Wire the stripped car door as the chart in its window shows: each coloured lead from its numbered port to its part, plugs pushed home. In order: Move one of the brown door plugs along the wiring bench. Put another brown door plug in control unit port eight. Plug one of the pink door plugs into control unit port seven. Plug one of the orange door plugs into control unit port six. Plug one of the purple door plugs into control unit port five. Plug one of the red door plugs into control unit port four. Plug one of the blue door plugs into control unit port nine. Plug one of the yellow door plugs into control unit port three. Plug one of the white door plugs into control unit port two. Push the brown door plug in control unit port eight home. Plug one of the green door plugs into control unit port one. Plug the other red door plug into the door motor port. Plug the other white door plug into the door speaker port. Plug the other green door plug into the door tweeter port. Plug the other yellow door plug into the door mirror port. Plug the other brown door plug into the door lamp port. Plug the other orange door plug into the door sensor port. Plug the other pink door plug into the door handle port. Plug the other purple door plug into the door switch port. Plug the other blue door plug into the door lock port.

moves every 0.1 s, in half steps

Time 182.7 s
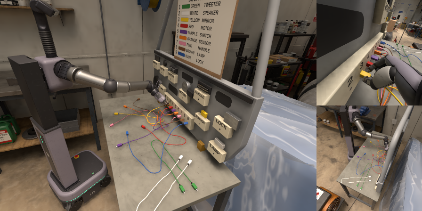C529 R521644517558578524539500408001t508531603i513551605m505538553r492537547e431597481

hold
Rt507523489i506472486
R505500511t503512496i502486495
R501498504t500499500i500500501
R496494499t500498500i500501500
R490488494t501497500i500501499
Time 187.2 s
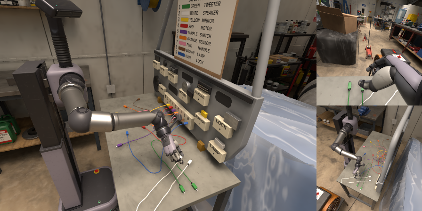C529 R529632375563578494491500400017t513519605i513560605m505537562r492534555e435586373

hold
hold
R498500507500494500500
R499506513500488500500
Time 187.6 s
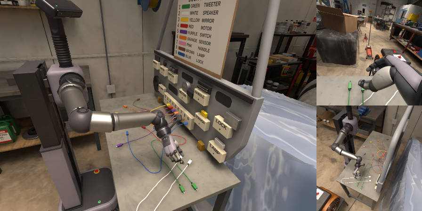C529 R529633376563578495492500400017t513519605i513560605m505537562r492534555e435586373

R500514523500478500500
R500520533500470500500
R500522539500462500500
R501524541500460500500
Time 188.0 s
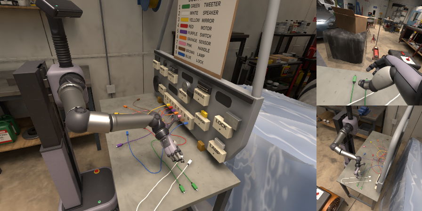C529 R530636381562578506510500400017t513519605i513560605m505537562r492533555e434586372

R503524543500458500500
R503526543500458500500
R504528545500456500500
R502528547500454500500
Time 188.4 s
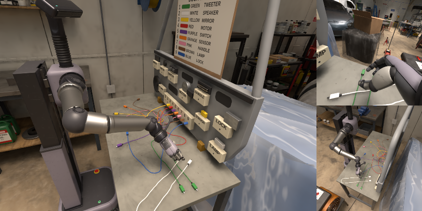C529 R530641389559578521534500406017t513519605i513560605m505537562r492533555e432585371

R503528549500452500500
R503528549500452500500
R504528547500454500500
R504528545500456500500
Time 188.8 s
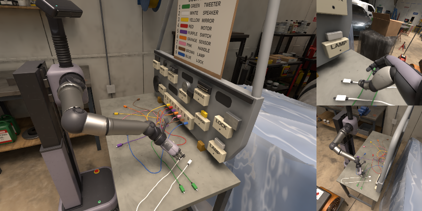C529 R531646397551578536558500418017t513519605i513560605m505537562r492534555e431585371

R503526543500458500500
R503526543500460500500
R504532540500462500500
R503542536500466500500
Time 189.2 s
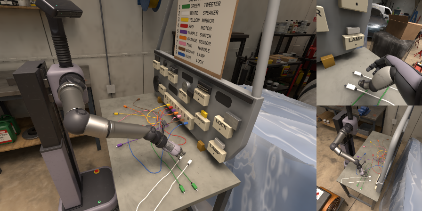C529 R531651404541578547575500434017t513519605i513560605m505537562r492534555e432586371

R503556526500474500500
R500564516500484500500
R500558508
R499544504
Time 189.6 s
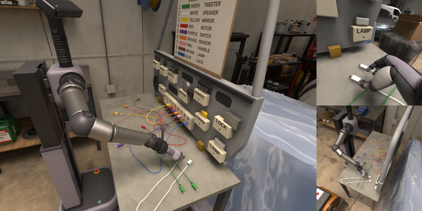C529 R532661407536578551581500441017t513519605i513560605m505537562r492533555e435590374

R499524502
hold
R498502501
hold
hold
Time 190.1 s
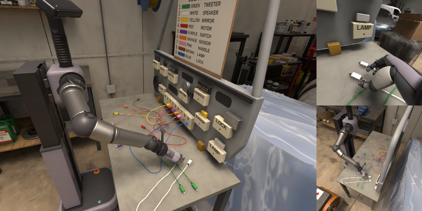C529 R532663407537578551581500441017t513519605i513560605m505537562r492533555e436592374

R504506509502498501500
R512512515505496503500
R518522522507496504500
R521526523508496506500e518528520
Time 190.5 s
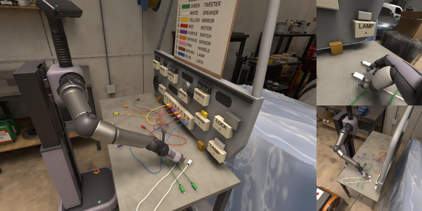C529 R533665408535577553582503442017t513519605i513560605m505537562r492533555e438593376

R514526521e517526518
R508520514
R504510507502500499500
hold
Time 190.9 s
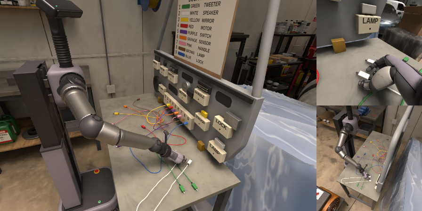C529 R535669411532577555582506444017t513519605i513560605m505537562r492533555e440597378

hold
hold
Rt500505500i500496500
Rt500506500i500495500
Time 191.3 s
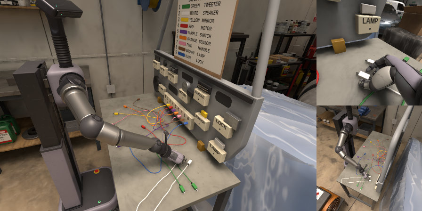C529 R535669411533576556582506443014t513521605i513558605m505537562r492533555e441597379

Ri500495500
Rt500505500i500495500
Rt500505500i500495500
Rt500505500i500494500
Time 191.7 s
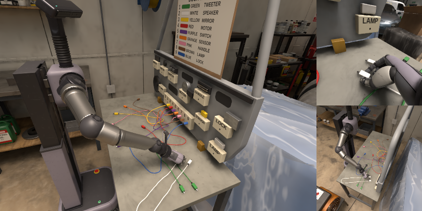C529 R535669411533576556582506444005t513527605i513552606m505537562r492534555e441597379

Rt500505500i501494500
Rt500504499i500495499
Rt501511496i502489496m500500498r500501498
Rt502518492i503483492m500500497r500500497
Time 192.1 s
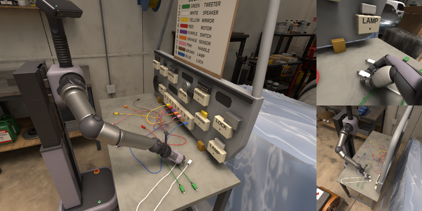C529 R535669411533576556582506444003t513528605i513550606m505537561r492534554e441597379

R499498502t502517493i503484493
R498488501t501510497i502491497m500500497r500500498
R498478501t500507498i501492498r500500498
R498460501i501492497m500500497r500500498
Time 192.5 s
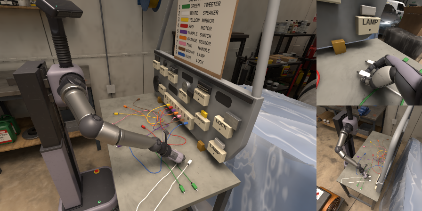C529 R535667411533576556582506444003t513529604i514551606m506537558r492534551e440596378

R499450502r500500498
R499450502t501508498m500500497r500500498
R499460502
R499476502m500500498r500501498
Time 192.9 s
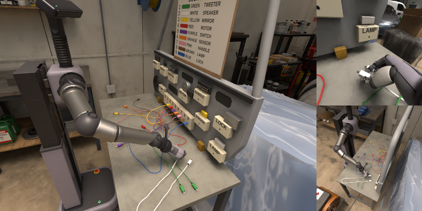C529 R535660411533576556582506443003t513528604i514550605m506537555r492534549e439593376

hold
Rm500501498
hold
Rr500501499
hold
R495482505
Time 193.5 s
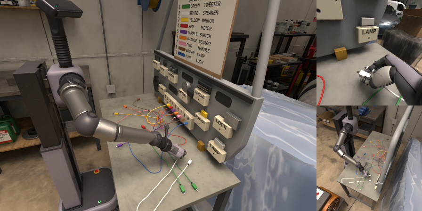C529 R535659411533576556582506444004t513528605i514550605m506538553r492536547e438592376

R489458513500502500500
R478432533501506502500
R466418559501510504500
R459426589502514506500
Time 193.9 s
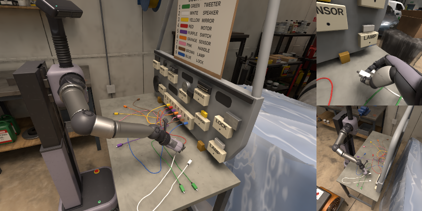C529 R533651416534576555581507441004t513528605i514550605m506538553r492536547e436589374

R455450611502516506500t502510497
R455474626502518506500t502512496i501490497
R454488632503518505500t503514495i502488496
R454492632503520505500t502508498i501492498e549538545
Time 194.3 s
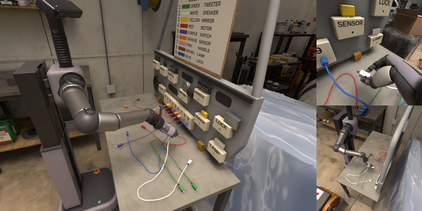C529 R525644435536577552574510434003t513529604i513551605m506538553r492536547e440590376

R454494632503520505500
R452494633504520507500t501507498i501491497
R454494632504518507500
R454494632503518505500
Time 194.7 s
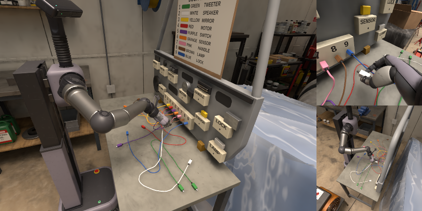C529 R518643457539577550566515426003t513529604i513551605m506538553r492536547e449597387

R452494633503518505500e560540602
R452494633503520505500e554542612
R452492633505520505500e546542620
R454492632505520505500
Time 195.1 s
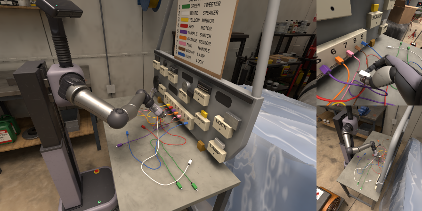C529 R511643478542577547557518420003t513529604i513551605m506538553r492536547e459604405

R452494633505520505500
R455494634505518505500
R455494636505518505500
R472496638505518505500e498512649
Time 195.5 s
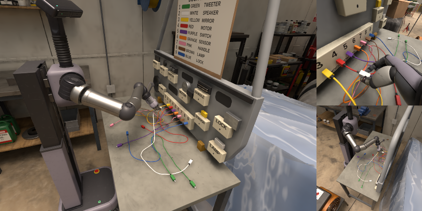C529 R504642501545577545547523415003t513529604i513551605m506538553r492536547e464607428

R497502639505518505500
R523506620503514503500
R542510588502508501500t501510497i501490497
R547512552t502512496i502488496
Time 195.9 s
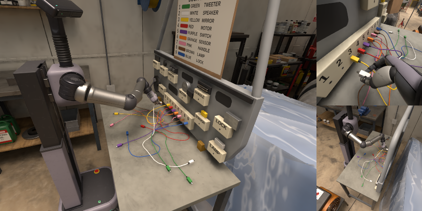C529 R506643521547578542538525411003t513529604i513551605m506538553r492536547e461607451

R540510527t502514495i502486495
R528506511t503516494i503484494
R514502505t502517493i503483493
Rt502511496i502488496
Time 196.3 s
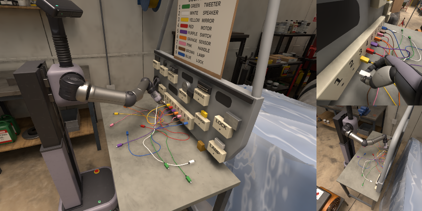C529 R512645525547577543538526411002t513530604i514551605m506538553r492536547e460605456

Rt502507498i501492497
hold
hold
Rt501508498
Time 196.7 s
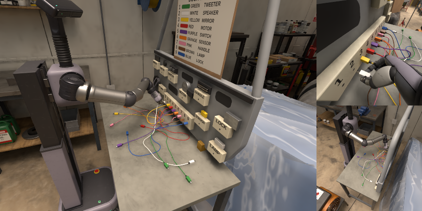C529 R512645525547577543538526411003t513529604i514551605m506538553r492536547e460605456

hold
hold
R496498499
hold
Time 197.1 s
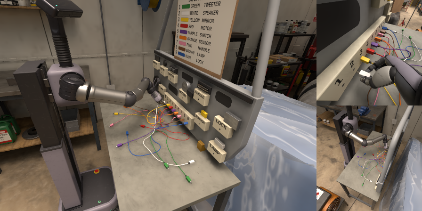C529 R512645525547577543538526411003t513529604i514551605m506538553r492536547e460605456

hold
hold
hold
hold
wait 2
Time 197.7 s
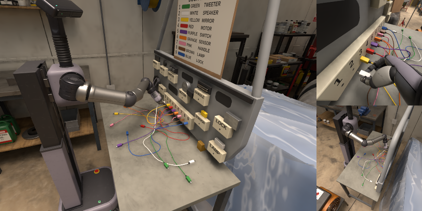C529 R512645524547577543538526411003t513529604i514551605m506538553r492536547e460605456

R498498501500502500500
R501498502500504500500
R505500505499508502500
R508500506499510502500
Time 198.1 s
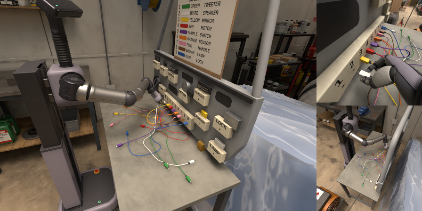C529 R512645525548578541536526410003t513529604i514551605m506538553r492536547e460605457

R508500506499510502500
R507498504499506502500
R507498504
R509498504
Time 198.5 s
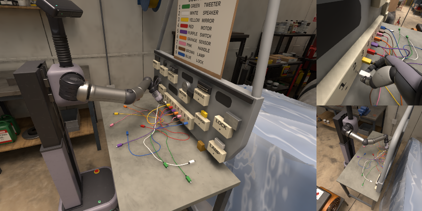C529 R514645525548579539532526409003t513529604i514551605m506538553r492536547e459604460

R510498506
R507498504
R505498505
Rt504510497i501490497
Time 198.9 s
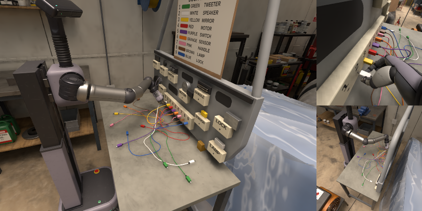C529 R515645526548579539532526409003t512529604i513551605m506538553r492536547e459603462

Rt504512496i501488496
Rt504513495i502486495
Rt505515494i503484494
Rt504516494i503482493
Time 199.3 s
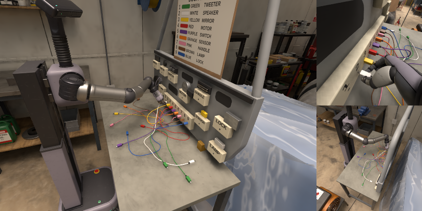C529 R515645526548579539532526409002t512530604i513551605m506538553r492536547e459603462

Rt504517494i503481493
hold
hold
R505500505t505520491i504478490
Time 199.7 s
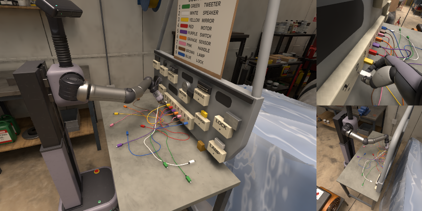C529 R515645526548579539532526409002t512530604i513551605m506538552r492536547e459603462

R511500510t506527486i506471485
R514500513t506528486i506471484
R517500516t506528485i506469482
R517500518i507469483
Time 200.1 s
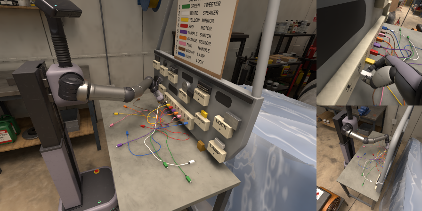C529 R516645527548579539532526409000t511532603i513552605m506538552r492536547e458602464

R520500520t507527486
R517502518
Rt505526486i507469483
hold
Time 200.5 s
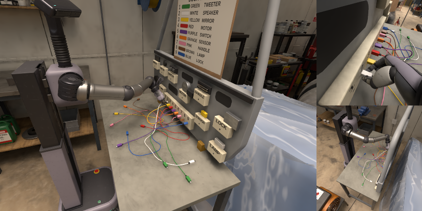C529 R517645528548579538531525408000t510533603i513553606m506538552r492536547e457601467

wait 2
R509502512t507526486i507466482
R506502509t503514494i503481493
R501500504t501500500i500499500
R498496499t500498500i500501500
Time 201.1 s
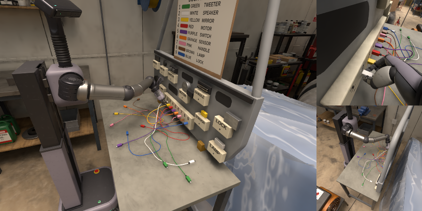C529 R518644528548579539532526409000t509534602i512555606m506538552r492536547e457601466

R492488494t501497500i500501499
R482476486t500496500i500502499
R463458479t501490501i500506499m500500502r500499502e518506460
R450448468t502490502m500500505r500499504
